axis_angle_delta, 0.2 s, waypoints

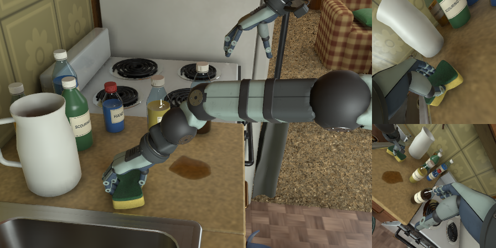R 492 -147 241, 0 0 -100, 100 0 0, 81, tips 13 -10 103, 18 89 104, 3 90 105, -11 90 102. L 735 120 28, 9 -9 -99, -99 -15 -7, 37, tips 13 -18 104, 17 -66 105, 3 -70 105, -11 -72 102. Camera 537 712 554, 10 -85 -52, -99 -13 1

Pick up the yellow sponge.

right position: 0.0 0.0 0.0
left position: 0.0 0.0 0.6; gripper: 0.9; thumb: 0.1 -2.2 -0.6; index: -0.1 1.6 -0.3; middle: 0.0 1.3 -0.1; ring: 0.0 0.9 0.0
